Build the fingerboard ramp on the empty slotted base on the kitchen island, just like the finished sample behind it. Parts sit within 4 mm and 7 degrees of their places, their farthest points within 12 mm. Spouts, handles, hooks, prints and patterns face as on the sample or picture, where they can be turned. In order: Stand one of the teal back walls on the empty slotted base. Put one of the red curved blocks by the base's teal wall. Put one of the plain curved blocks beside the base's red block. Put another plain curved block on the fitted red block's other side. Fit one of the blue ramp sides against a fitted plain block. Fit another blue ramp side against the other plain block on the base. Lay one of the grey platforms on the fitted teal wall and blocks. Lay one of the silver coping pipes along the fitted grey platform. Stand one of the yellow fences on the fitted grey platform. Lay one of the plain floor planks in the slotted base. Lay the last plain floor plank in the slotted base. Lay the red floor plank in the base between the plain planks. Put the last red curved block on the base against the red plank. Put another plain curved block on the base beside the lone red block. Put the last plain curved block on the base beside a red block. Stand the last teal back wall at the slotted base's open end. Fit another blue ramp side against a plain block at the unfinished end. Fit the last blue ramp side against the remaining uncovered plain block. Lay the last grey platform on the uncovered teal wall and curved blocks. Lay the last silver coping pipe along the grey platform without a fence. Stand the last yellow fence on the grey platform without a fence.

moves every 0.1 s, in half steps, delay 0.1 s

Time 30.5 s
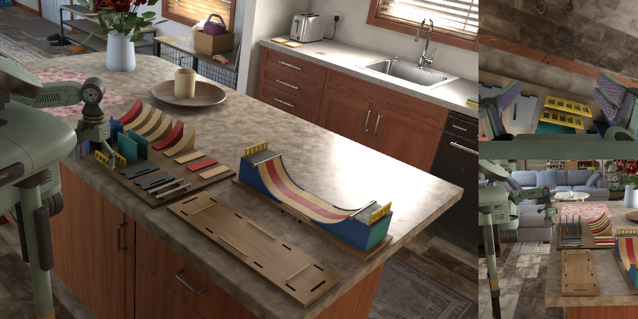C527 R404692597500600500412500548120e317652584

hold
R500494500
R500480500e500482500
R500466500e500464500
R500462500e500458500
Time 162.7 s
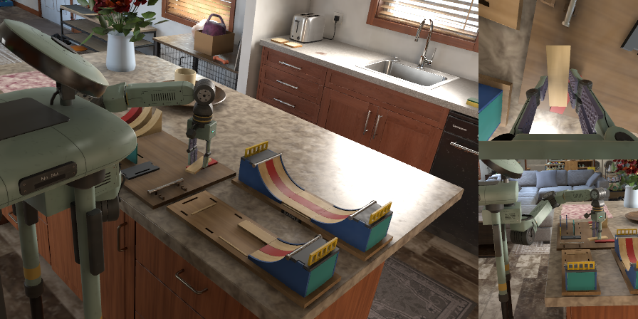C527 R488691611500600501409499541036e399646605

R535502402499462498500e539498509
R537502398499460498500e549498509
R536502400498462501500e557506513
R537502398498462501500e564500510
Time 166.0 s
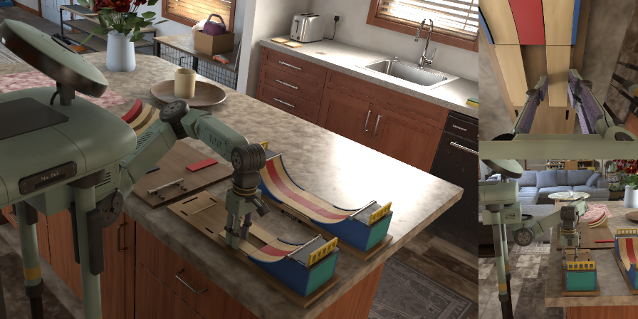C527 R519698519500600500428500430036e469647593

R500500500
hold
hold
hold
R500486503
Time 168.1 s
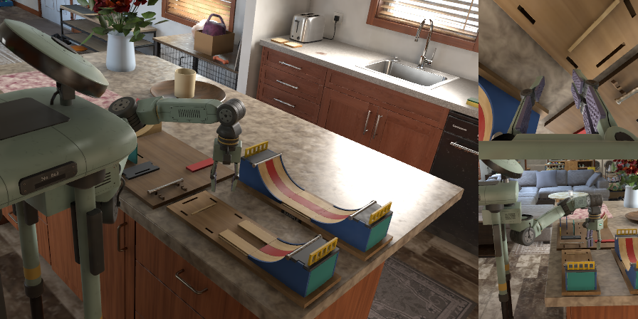C527 R508693582500600499400500507049e425655611

R481498606500542500500e461504501
R478498603500540500500e467502499
R480500604502540499500e472494496
R481500603503540500500e482502499
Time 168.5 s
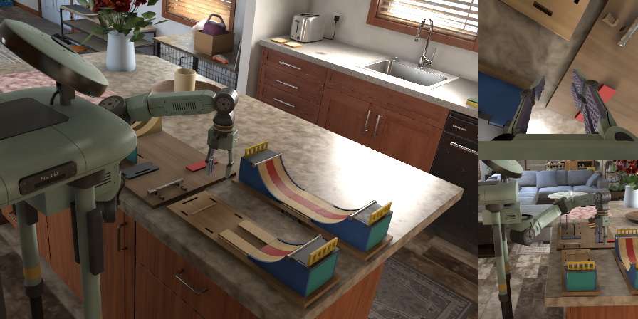C527 R503693604500600499407500535049e416655611

R482498605503542500500e492512503
R482498597502540499500
R483500589502536499500e497500500
R487500567502526499500e498482494
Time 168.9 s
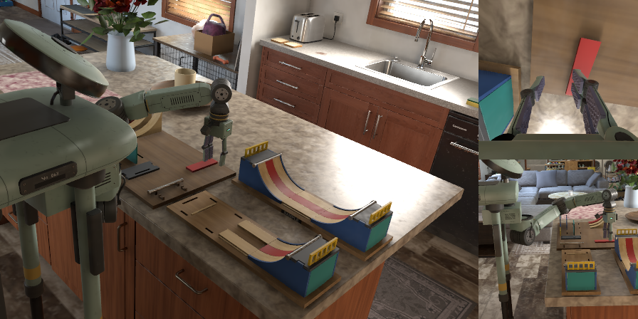C527 R499692625500600499420500560049e414656611

R494498542503516500500e501482494
R498498521501510502500
R500500507
hold
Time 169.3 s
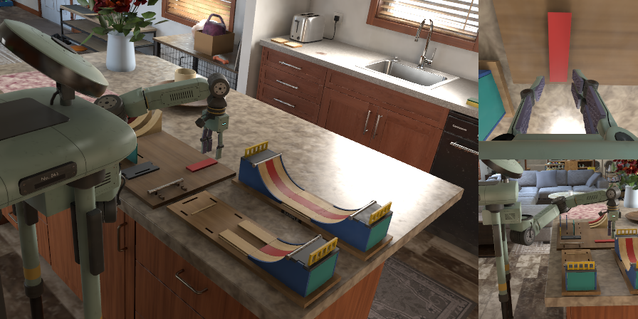C527 R497692636500600500430500571049e414654610

hold
R499510498
R499524498
R500532500
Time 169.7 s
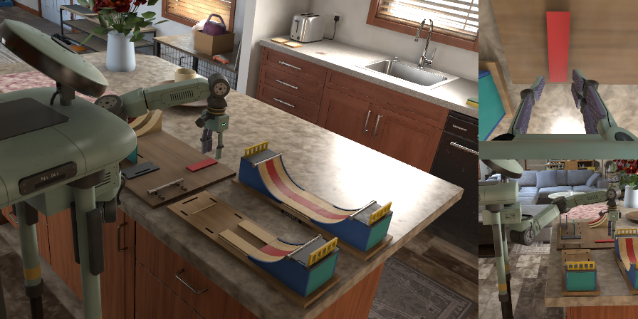C527 R497693636500600500430500571049e414654611

R502530499
R500518500
hold
hold
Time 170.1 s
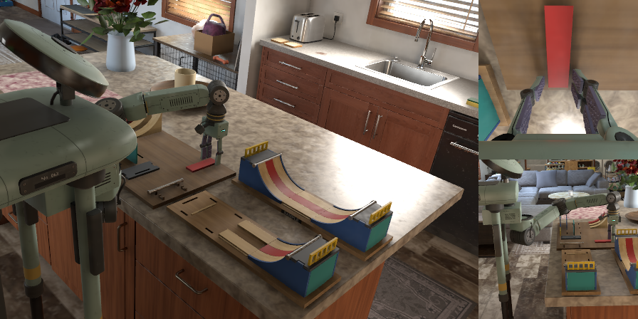C527 R497698635499600500430500571049e413657611

R502498499502500499460
R502500499502500499460
R500500500500500500460
R500500500498500501460
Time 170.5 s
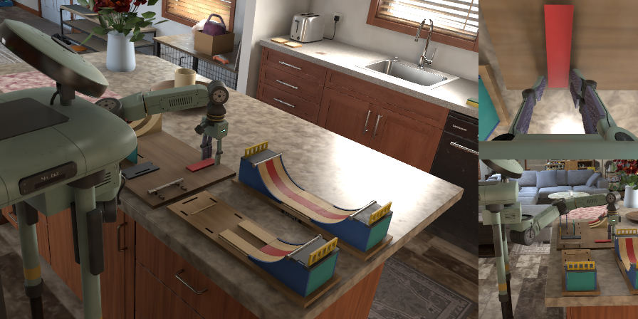C527 R497699636500600500430500571045e412657611

R500500500500500500490
R500500500500500500490
R500500500500500500490
hold
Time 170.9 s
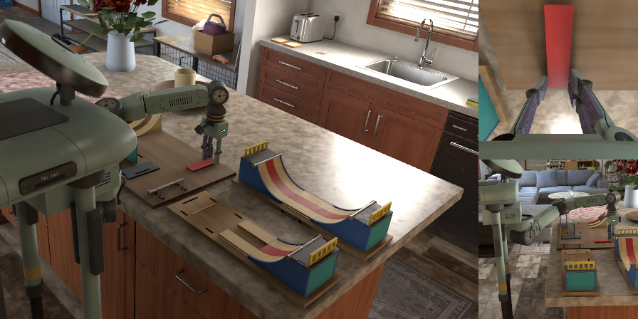C527 R497699636500600500430500571036e413657611

hold
hold
R500486497
R501474494500496500500
R503472480500490500500
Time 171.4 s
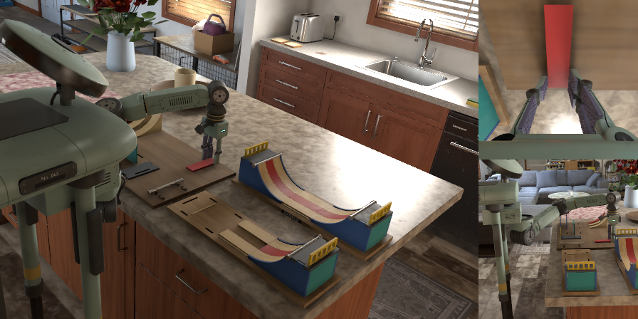C527 R497698635500600500430500571036e413657611

R504482465500484500500
R507490445500474500500
R510496433500468500500
R512498425500464500500
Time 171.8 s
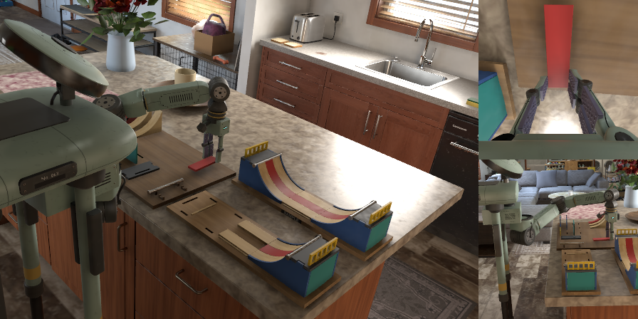C527 R498694630500600500424500565036e412653610

R512500419497462500500
R511498420497462500500
R512500422497462500500
R512498422500462500500
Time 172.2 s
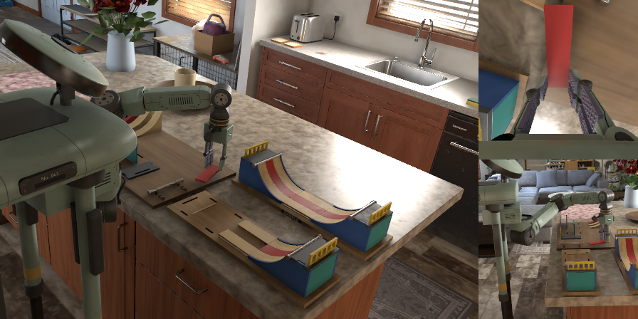C527 R501693612500600500408500540036e412649609

R512498419500460500500e514484495
R512498419499462498500e518498501
R512500422497462500500e523498501
R512500422498462501500e530504503
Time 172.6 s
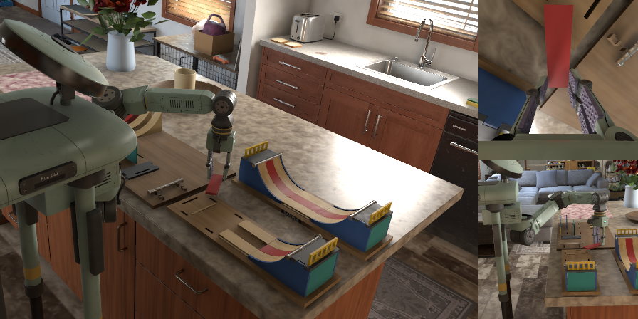C527 R503693596500600501401500513036e415646607

R512498422498462501500e534502502
R512498419500462500500e534496500
R512498419499460498500e540500500
R512500419499462498500e539496496
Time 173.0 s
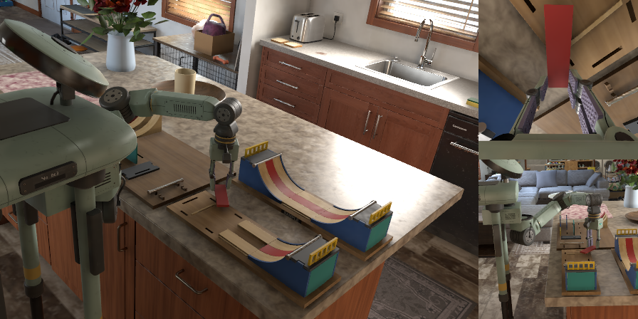C527 R506693579500600500401500486036e421645607

R512500422498462501500e544496495
R512498422498462501500e551498495
R512498422499462498500e555506497
R512500422499460498500e557504493
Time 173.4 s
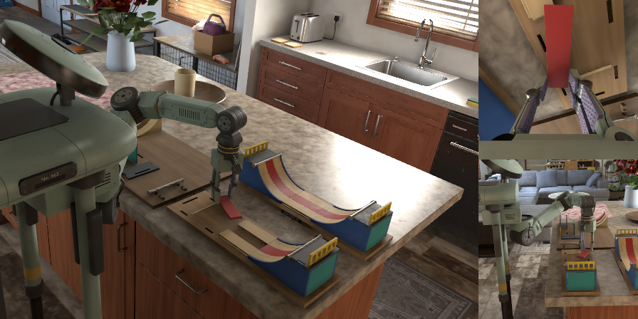C527 R508692563500600500408500460036e431645607

R512500422500462500500e560504491
R511500430500466500500e559506489
R509502441500472500500e545496487
R506508461497480500500e527496490
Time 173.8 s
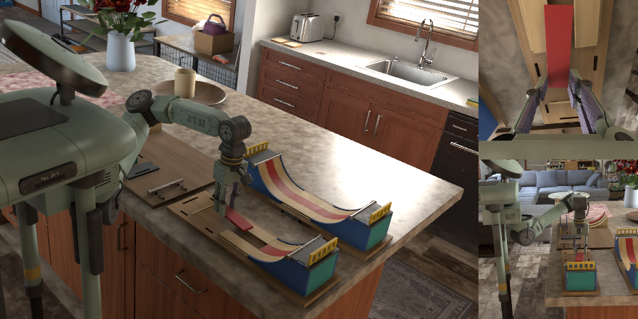C527 R510692547500600501422500437036e443645605

R503514478497488500500
R501514492
hold
R500500500
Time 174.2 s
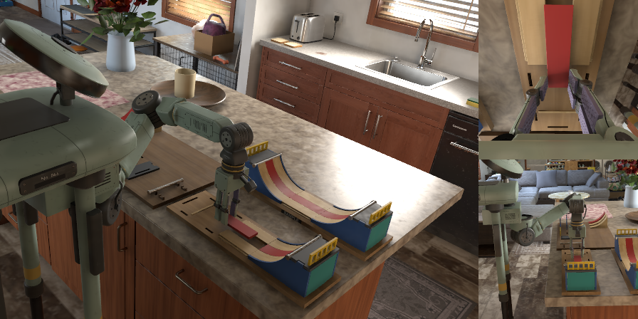C527 R511695541500600500429500430036e447645603

hold
R500500500
R500508500
R500516500
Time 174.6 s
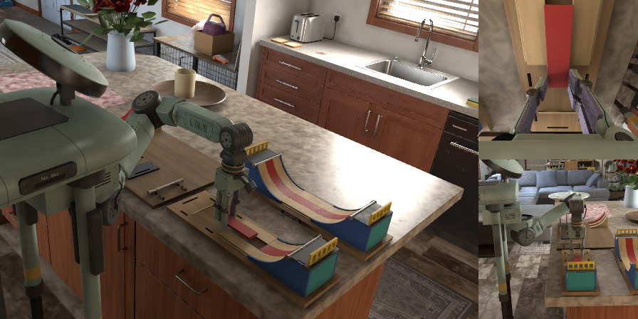C527 R511695541500600500429500430036e446645603

R500520500
R500516500
R500510500
R500504500500500500510
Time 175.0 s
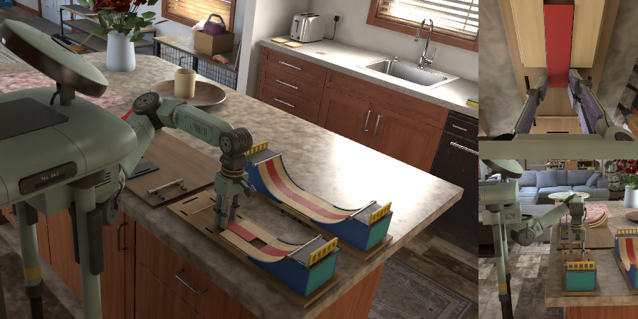C527 R511698541500600500429500430036e447646604

R500502500500500500507
hold
hold
hold
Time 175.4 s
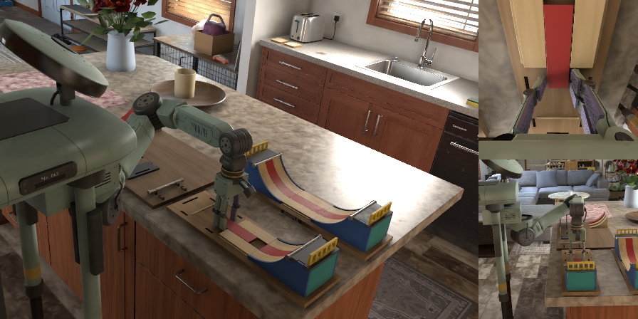C527 R511699541500600499429500430043e447646604

hold
R500484500
R500470500
R500462500
R500466500
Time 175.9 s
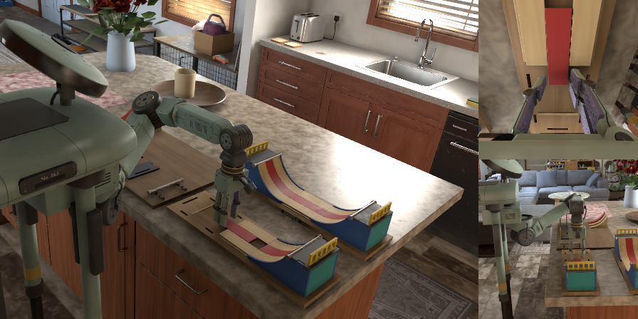C527 R511696541500600500429500430043e447645604

R500480500
R500492500
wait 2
B500501500
B500504500
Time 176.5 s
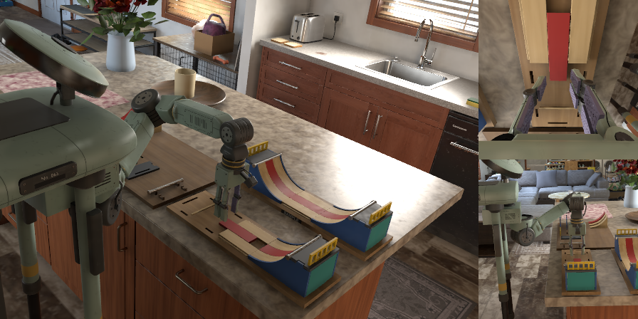C527 R511691541500600499429500430043e446643603

B500508499
B500513498
B500518497
B501522497
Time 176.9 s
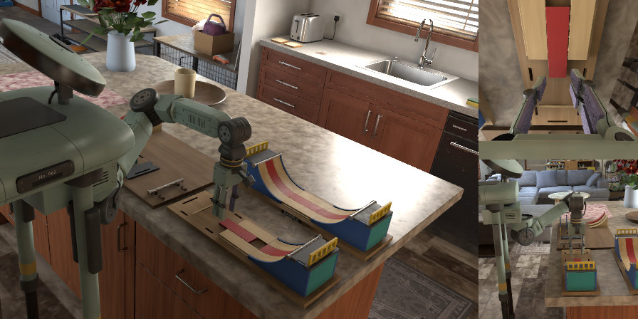C527 R509691543500600500429500430043e444643604

B501525496
B501529496
B501532495
B501535495
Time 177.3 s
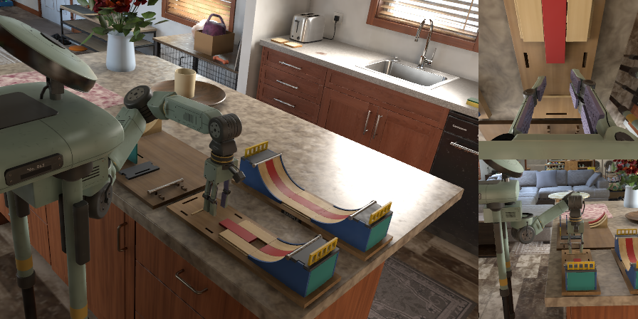C527 R502691548500600500428500431043e438643611

B501538494
B501541494
B502542494
B502544494
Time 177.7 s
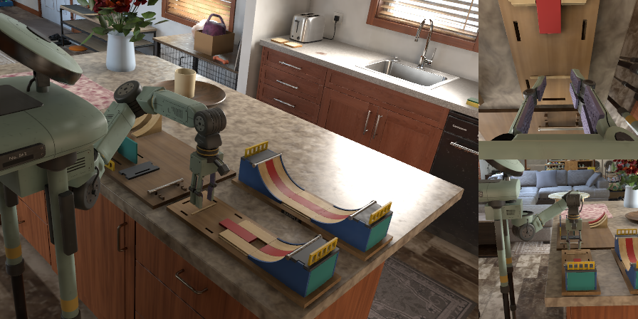C527 R492691556500600500427500432043e428643620

B501545493
B501546493
B501546493
B502546493
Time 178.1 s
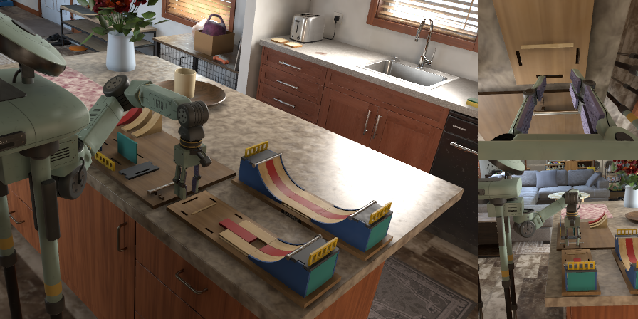C527 R479691567500600500426500433043e417643631

B502545493
B502545493
B501544494
B501542494
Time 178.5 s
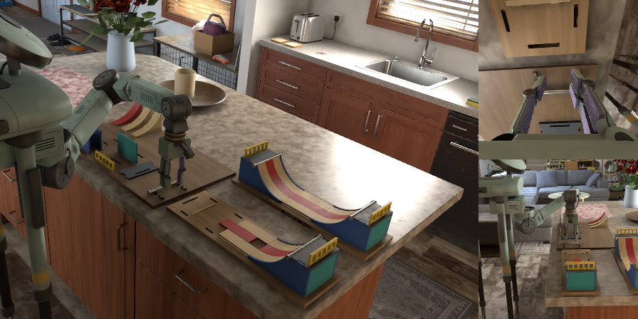C527 R468691576500600500424500435043e406643643

B501539494
B501536495
R502500499 B501533495
B501529496
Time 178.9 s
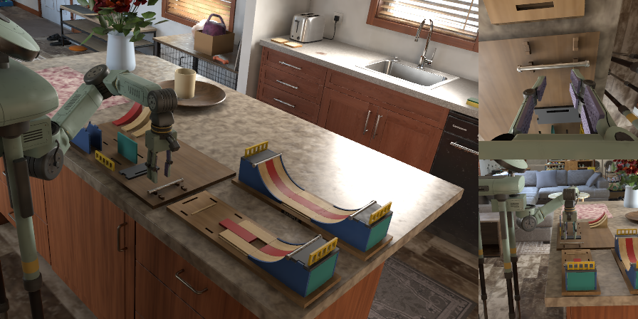C527 R456691587500600500423500436043e396643654

B501526496
B501523497
B501518497
B500514498
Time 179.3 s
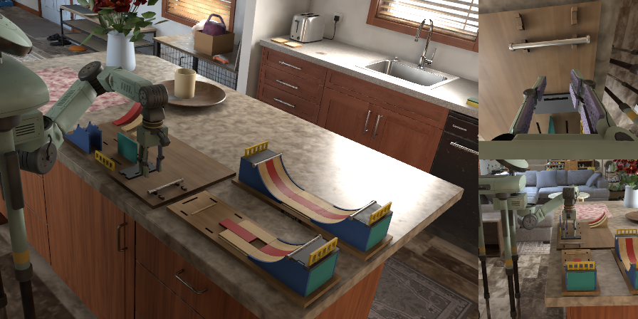C527 R449691594500600499422500437043e390643661

B500510498
hold
hold
hold
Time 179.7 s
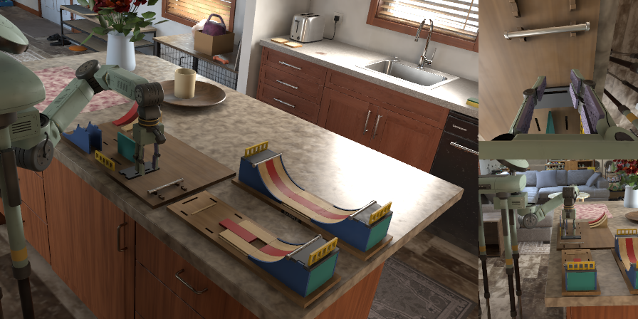C527 R446691596500600499422500437043e387643664

hold
hold
R500486500
R500468503
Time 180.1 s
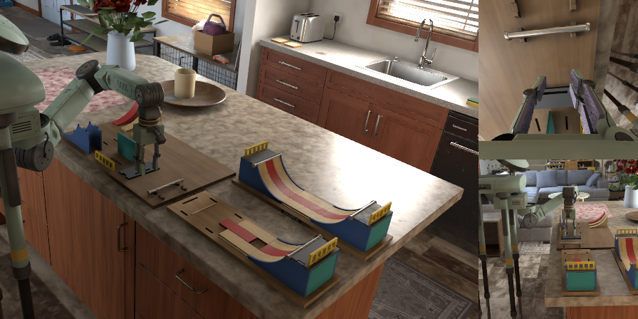C527 R446691596500600499422500437043e388643664

R497444512500504500500
R490432527500510500507
R483440552500520500500
R477462577500528500500
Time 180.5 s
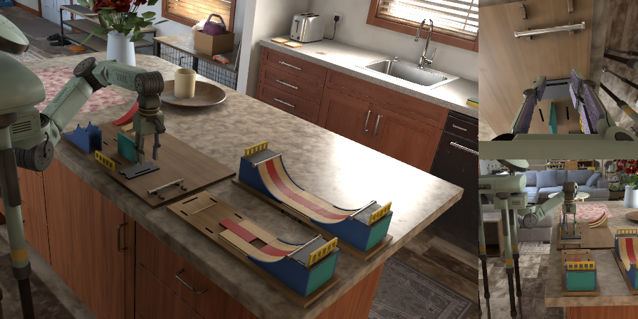C527 R445681599500600499420500440043e385641663

R471484596500534500500
R468494605501538502500e433538537
R466500609501540502500e411510523
R466500609501540502500e403496514
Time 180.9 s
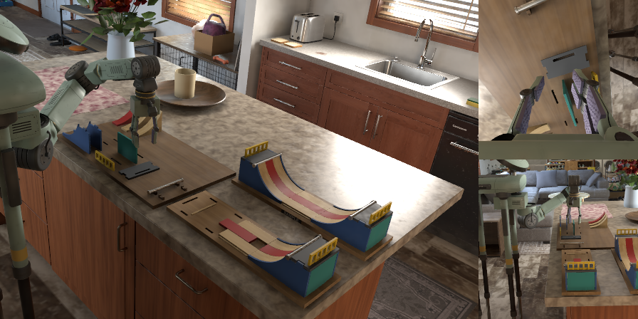C527 R440676617500600499409500460050e374648670

R466500612503540500500e406494507
R468500608503540500500e418498503
R466500609500542500500e423500500
R466500609500540500500e429498495
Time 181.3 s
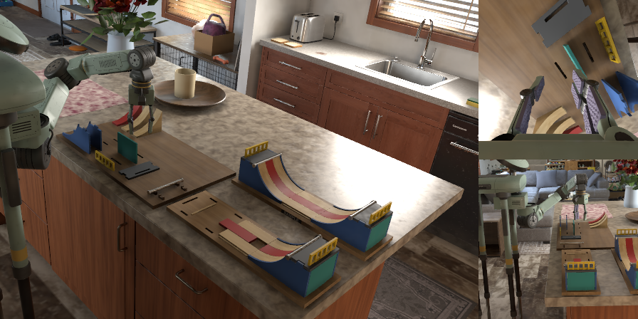C527 R433676639500600500401500487050e356647672

R466500612502540499500e440504497
R466500609503540500500e448500493
R466500606503540500500e459502495
R466500609501542502500e463494490
